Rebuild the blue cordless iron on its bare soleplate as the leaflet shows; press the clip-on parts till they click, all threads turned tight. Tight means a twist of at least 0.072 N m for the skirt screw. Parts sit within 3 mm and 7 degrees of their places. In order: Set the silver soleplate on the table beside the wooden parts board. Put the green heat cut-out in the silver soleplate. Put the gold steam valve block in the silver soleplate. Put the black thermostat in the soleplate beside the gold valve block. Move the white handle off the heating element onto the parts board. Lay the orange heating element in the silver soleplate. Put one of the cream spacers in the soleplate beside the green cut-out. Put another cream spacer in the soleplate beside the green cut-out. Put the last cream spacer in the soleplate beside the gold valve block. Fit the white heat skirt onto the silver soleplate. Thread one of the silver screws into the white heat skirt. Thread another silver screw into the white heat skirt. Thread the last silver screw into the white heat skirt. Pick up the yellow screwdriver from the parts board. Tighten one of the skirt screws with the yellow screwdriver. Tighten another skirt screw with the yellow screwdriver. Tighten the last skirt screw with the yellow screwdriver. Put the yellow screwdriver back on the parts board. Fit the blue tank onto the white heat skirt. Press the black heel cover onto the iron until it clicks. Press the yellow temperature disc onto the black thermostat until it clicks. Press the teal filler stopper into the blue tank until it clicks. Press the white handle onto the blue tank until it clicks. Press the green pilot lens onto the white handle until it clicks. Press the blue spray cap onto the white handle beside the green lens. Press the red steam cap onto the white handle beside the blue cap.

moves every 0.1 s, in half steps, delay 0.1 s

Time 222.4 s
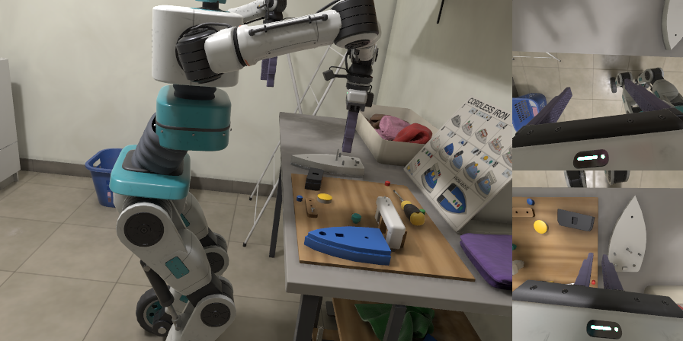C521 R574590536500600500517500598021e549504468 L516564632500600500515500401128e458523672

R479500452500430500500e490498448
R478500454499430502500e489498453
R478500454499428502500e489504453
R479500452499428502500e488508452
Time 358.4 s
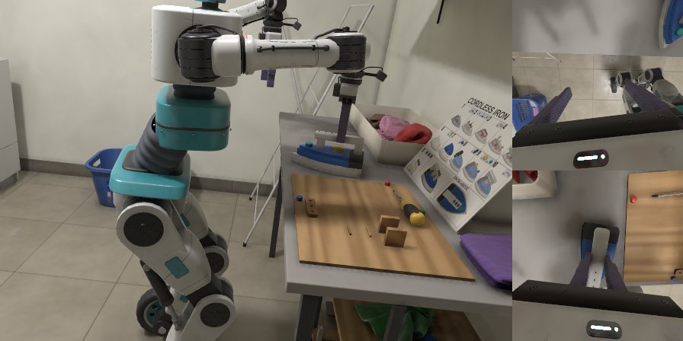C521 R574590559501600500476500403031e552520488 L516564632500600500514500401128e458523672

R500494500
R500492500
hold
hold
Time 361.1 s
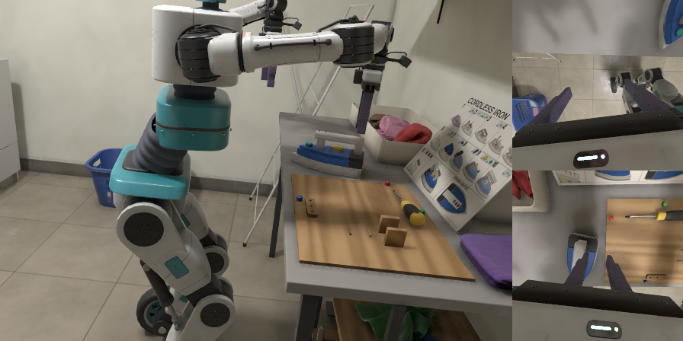C521 R583577544500600501482501402042e552514473 L516564632500600500514500401128e458523672

R557500404498490499500
R555500406497490500500
R555502406497490500500
R557502404500490500500
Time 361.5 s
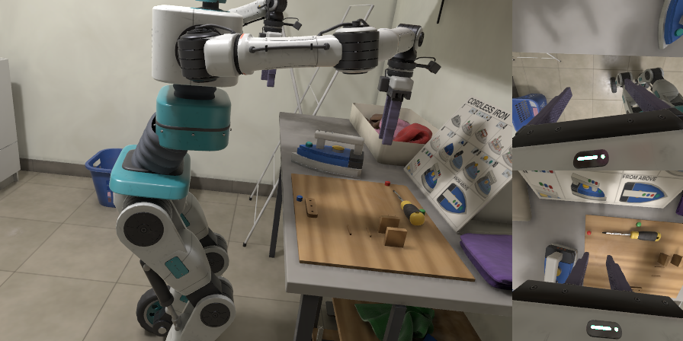C521 R597577520500600500491500400042e551516461 L516564632500600500514500401128e458523672

R557500404500490500500e493496471
R554502407498490499500
R552518413498492499500
R547544422498492499500
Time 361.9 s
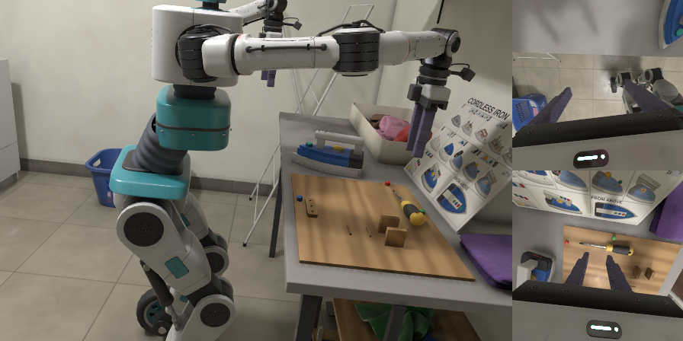C521 R609578499500600500499500400042e550516454 L516564632500600500514500401128e458523672

R532574451
R513592480
R504586495
R501564498
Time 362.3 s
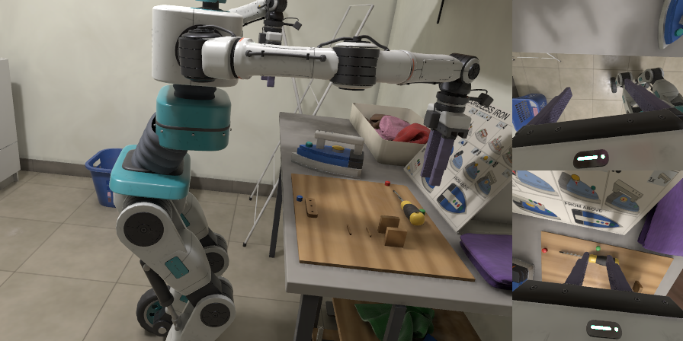C521 R616589488499600500503500400042e550524453 L516564632500600500514500401128e458523672

R500534500
hold
hold
hold
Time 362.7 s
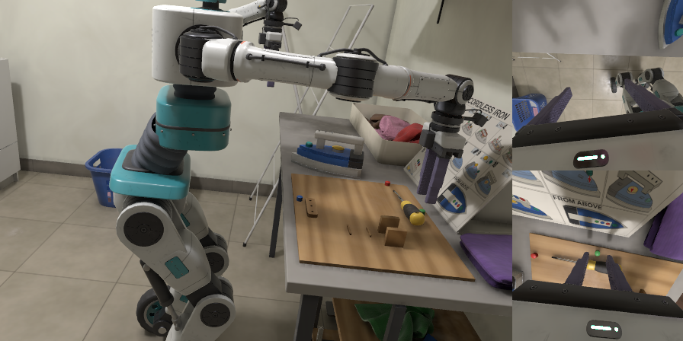C521 R616601488500600500502500400042e550528453 L516564632500600500514500401128e458523672

R502526501500498500485
R502550501
R500550500
R500532500
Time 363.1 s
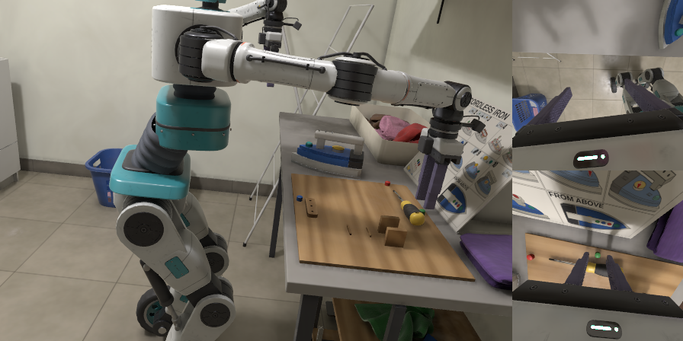C521 R616607488500600500503500400042e550530454 L516564632500600500514500401128e458523672

R500516500
R500506500
hold
hold
